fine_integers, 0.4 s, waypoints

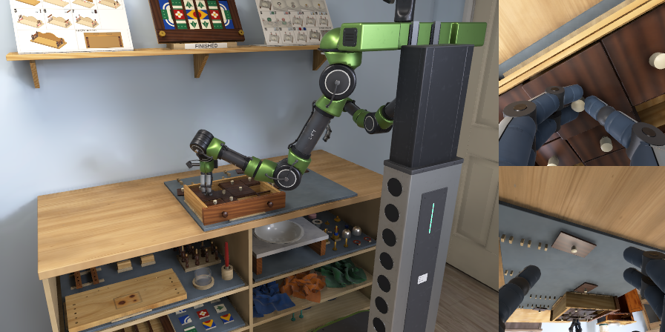R 709 -176 168, -23 45 -86, -89 -45 0, 83, tips 0 -51 146, 12 49 147, -12 50 146. L 450 557 94, -2 2 -100, 82 -57 -3, 2, tips 0 10 146, 12 -8 147, -12 -10 147. Base. Camera -987 1109 723, 84 -43 -32, -46 -89 -1
70936,-17605,16796,-23831,14641,6425,8345,0,-5104,14564,1152,4932,14702,-1151,4971,14643,45026,55728,9375,-27614,-14422,95,210,0,1039,14563,1152,-770,14679,-1151,-992,14714,0,0,0

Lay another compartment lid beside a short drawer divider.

70910,-20075,17920,-24036,14402,6445,8418,0,-5131,14562,1151,4968,14701,-1152,5043,14708,44999,55793,8701,-27624,-14331,-22,671,0,1333,14543,1151,-1117,14660,-1152,-1295,14706,-18,12,0
